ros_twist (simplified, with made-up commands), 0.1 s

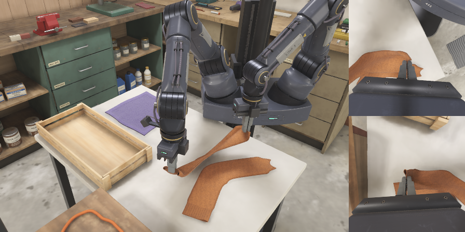R 547 -349 907, 0 0 -100, -93 36 0, 2. L 333 -89 907, 0 -1 -100, -21 98 -1, 2. Base. Camera 1171 -321 1528, -82 -3 -57, -4 100 0

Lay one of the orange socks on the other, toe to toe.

right_twist: {linear: {x: 0.032, y: 0.028, z: 0.047}, angular: {x: 0.00, y: 0.00, z: 0.00}}
right_gripper: {position: 0.000}
left_twist: {linear: {x: 0.019, y: 0.021, z: 0.047}, angular: {x: -0.01, y: 0.00, z: 0.06}}
left_gripper: {position: 0.000}
cmd_vel: {linear: {x: 0.000, y: 0.000}, angular: {z: 0.00}}
